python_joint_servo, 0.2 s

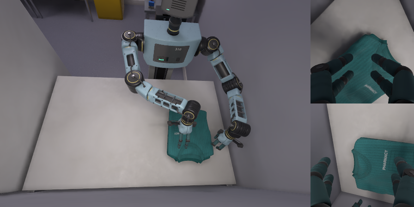R joints 89 -3 -78 60 69 -92 -119, 570 59 251, 26 0 -97, -97 0 -26, 112, tips 19 -66 131, 19 66 131, -19 66 131, -19 -66 131. L joints 59 37 -41 71 -122 100 -21, 594 297 172, 11 -8 -99, 76 -64 13, 32, tips 18 24 131, 19 -24 131, -19 -25 131, -19 24 131. Torso joints 731. Base. Camera 767 -158 1056, -43 9 -90, 1 100 9
right.servo_j([1.547, -0.051, -1.364, 1.044, 1.207, -1.610, -2.082])
right.gripper.move(0.112)
right.move_thumb(0.019, -0.066, 0.131)
right.move_index(0.019, 0.066, 0.131)
right.move_middle(-0.019, 0.066, 0.131)
right.move_ring(-0.019, -0.066, 0.131)
left.servo_j([1.028, 0.638, -0.707, 1.243, -2.129, 1.739, -0.368])
left.gripper.move(0.032)
left.move_thumb(0.018, 0.024, 0.131)
left.move_index(0.019, -0.024, 0.131)
left.move_middle(-0.019, -0.025, 0.131)
left.move_ring(-0.019, 0.024, 0.131)
torso.move(0.731)
base.move(0.000, 0.000, 0.000)

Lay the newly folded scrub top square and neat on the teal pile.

right.move_ring(-0.019, -0.065, 0.131)
left.servo_j([1.033, 0.645, -0.734, 1.207, -2.100, 1.712, -0.587])
left.move_index(0.019, -0.025, 0.131)
left.move_ring(-0.019, 0.025, 0.131)
